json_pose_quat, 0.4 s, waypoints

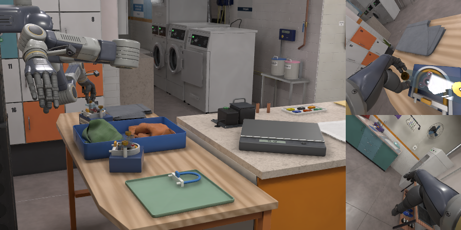R 82 -628 425, 0 -34 -94, 14 -93 34, 96, tips 15 -12 123, 21 106 124, 4 106 125, -13 107 122, -28 104 102. L 341 661 140, 0 -1 -100, -54 -84 1, 32, tips 15 -23 124, 24 -71 125, 6 -70 125, -10 -40 65, -22 -40 57. Base. Camera 47 -1781 699, 29 92 -26, 95 -30 1
{"right": {"position": [0.082, -0.628, 0.425], "rotation": [0.173, 0.982, 0.069, -0.011], "gripper": 0.096, "thumb": [0.015, -0.012, 0.123], "index": [0.021, 0.106, 0.124], "middle": [0.004, 0.106, 0.125], "ring": [-0.013, 0.107, 0.122], "little": [-0.028, 0.104, 0.102]}, "left": {"position": [0.341, 0.661, 0.140], "rotation": [0.003, 0.959, -0.282, -0.001], "gripper": 0.032, "thumb": [0.015, -0.023, 0.124], "index": [0.024, -0.071, 0.125], "middle": [0.006, -0.070, 0.125], "ring": [-0.010, -0.040, 0.065], "little": [-0.022, -0.040, 0.057]}, "base": [0.000, 0.000, 0.000]}

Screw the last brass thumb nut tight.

{"right": {"position": [0.083, -0.627, 0.425]}, "left": {"position": [0.342, 0.661, 0.140], "rotation": [0.002, 0.991, 0.134, -0.001], "thumb": [0.015, -0.024, 0.124], "ring": [-0.010, -0.040, 0.066], "little": [-0.021, -0.040, 0.059]}}
